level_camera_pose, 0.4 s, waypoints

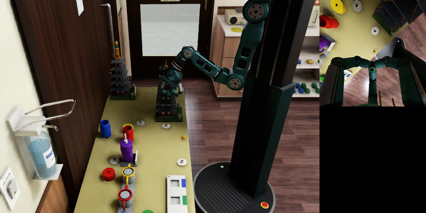R 59 831 1297, 0 100 -1, 98 1 20, 11, tips 0 -15 135, 11 6 136, -12 7 136. Base. Camera 1808, -1 57 82, 100 1 0
R515708574500600499598501520011t500500500i500500500m500500500 B500500500

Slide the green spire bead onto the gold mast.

R509679596500600500600500504000t500506496i492495494m507495495
